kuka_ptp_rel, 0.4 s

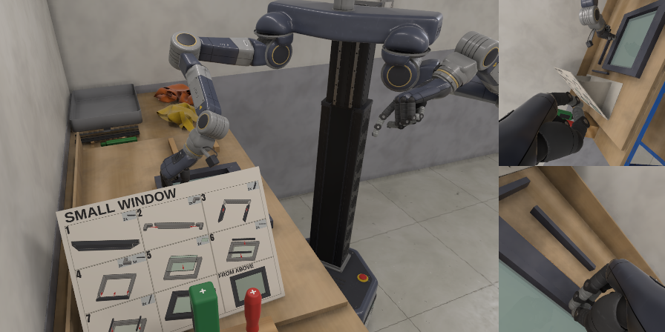R joints 33 94 -116 84 60 -77 98, 561 -259 78, -12 -14 -98, 77 -64 0, 0, tips 15 43 123, 24 49 125, 7 49 125, -9 40 63, -21 39 57. L joints 95 87 -57 115 114 -72 -45, 400 302 331, 42 8 -90, -47 87 -14, 0, tips 33 -78 95, 29 -110 121, 6 -40 64, -10 -38 58, -22 -37 54. Torso joints 624. Base. Camera 1279 430 749, -73 -45 -51, -52 85 -1

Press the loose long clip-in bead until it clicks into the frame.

R: PTP_REL {A1 -0.46, A2 -2.61, A3 -0.99, A4 -3.19, A5 -1.80, A6 1.92, A7 -0.73}
R: SET_ring({ring_x -0.5, ring_y 0.0, ring_z -3.2})
R: SET_little({little_x -0.4, little_y 0.3, little_z -2.6})
L: PTP_REL {A1 -0.01, A2 0.04, A3 0.03, A4 0.03, A5 0.01, A6 0.01, A7 0.06}
